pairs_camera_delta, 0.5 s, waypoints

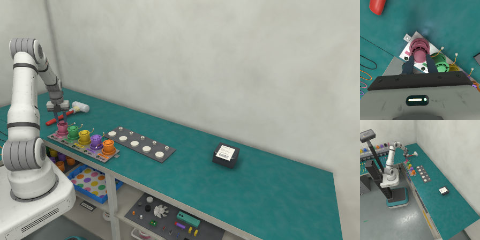R -711 3 1351, -7 87 48, 96 -8 27, 32. Base. Camera 807, 7 -87 -48

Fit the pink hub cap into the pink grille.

position x=-1 y=+13 z=+5 grip=+13 | base forward=+0 left=+0 turn_left=+0.0
